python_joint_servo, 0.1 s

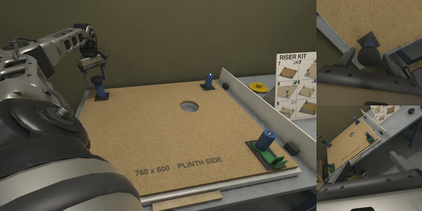R joints 91 108 -50 134 -45 66 0, 296 -258 1137, 52 62 -58, 63 -74 -22, 110. L joints 34 89 -30 48 -94 92 -119, 271 729 899, -1 1 -100, -97 -23 1, 76. Torso joints 347. Base. Head 50 38. Camera 95 66 1233, 51 60 -62, 77 -64 0
right.servo_j([1.592, 1.889, -0.874, 2.335, -0.777, 1.154, 0.001])
right.gripper.move(0.110)
left.servo_j([0.591, 1.555, -0.527, 0.829, -1.637, 1.610, -2.075])
left.gripper.move(0.076)
torso.move(0.347)
base.move(0.000, 0.000, 0.000)
head.move(0.872, 0.664)

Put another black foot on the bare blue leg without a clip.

left.servo_j([0.692, 1.534, -0.455, 0.819, -1.768, 1.724, -2.088])
